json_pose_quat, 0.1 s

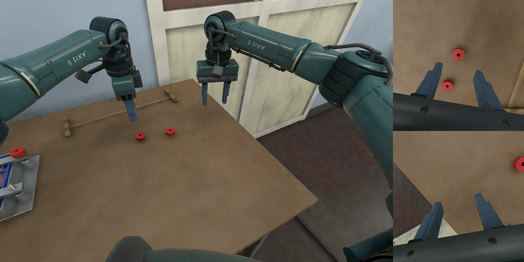R 578 -229 117, -1 0 -100, 17 99 0, 52. L 593 23 119, 0 0 -100, 100 3 0, 51. Base. Head -17 43. Camera 109 -24 457, 70 -22 -68, -29 -96 0
{"right": {"position": [0.578, -0.229, 0.117], "rotation": [0.003, -0.084, -0.996, 0.000], "gripper": 0.052}, "left": {"position": [0.593, 0.023, 0.119], "rotation": [0.000, 0.695, 0.719, -0.002], "gripper": 0.051}, "base": [0.000, 0.000, 0.000], "head": [-0.299, 0.749]}

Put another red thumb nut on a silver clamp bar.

{"right": {"position": [0.578, -0.229, 0.118]}, "left": {"position": [0.593, 0.023, 0.117]}}
